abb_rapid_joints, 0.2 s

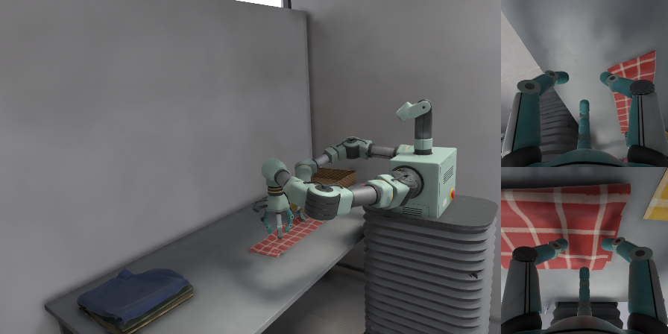R joints 98 3 -112 69 -95 91 -27, 530 20 808, -12 0 -99, -48 -88 6, 58, tips 0 -37 146, 32 19 147, -32 18 147. L joints 117 77 -106 107 -123 121 0, 400 453 929, 0 -1 -100, 98 20 0, 55, tips 0 35 147, 31 -18 146, -31 -18 146. Torso joints 254. Base. Camera -368 1459 1492, 64 -73 -24, -76 -64 -8
T_ROB_R: MoveAbsJ [98.1,2.6,-112.4,69.0,-94.8,90.8,-27.3], vmax, fine, tool0;
T_ROB_R: g_MoveTo 57.6;
T_ROB_R: Set_thumb [0.0,-36.7,146.5];
T_ROB_R: Set_index [32.1,18.7,146.6];
T_ROB_R: Set_middle [-31.6,18.2,146.6];
T_ROB_L: MoveAbsJ [117.4,76.7,-106.0,107.4,-122.5,121.2,0.2], vmax, fine, tool0;
T_ROB_L: g_MoveTo 55.2;
T_ROB_L: Set_thumb [0.0,35.4,146.8];
T_ROB_L: Set_index [31.0,-17.7,146.3];
T_ROB_L: Set_middle [-30.8,-18.0,146.3];
Set_torso [254.3];
Set_base [0.0,0.0,0.0];

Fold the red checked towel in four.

T_ROB_R: MoveAbsJ [96.4,2.3,-112.8,68.4,-95.4,89.3,-26.8], vmax, fine, tool0;
T_ROB_R: g_MoveTo 57.2;
T_ROB_R: Set_thumb [0.0,-36.9,146.4];
T_ROB_R: Set_index [32.3,18.9,146.6];
T_ROB_R: Set_middle [-31.5,18.7,146.5];
T_ROB_L: g_MoveTo 55.0;
T_ROB_L: Set_thumb [0.0,35.6,146.9];
T_ROB_L: Set_index [30.7,-17.9,146.5];
T_ROB_L: Set_middle [-30.8,-17.5,146.4];
Set_base [0.0,-0.1,0.0];
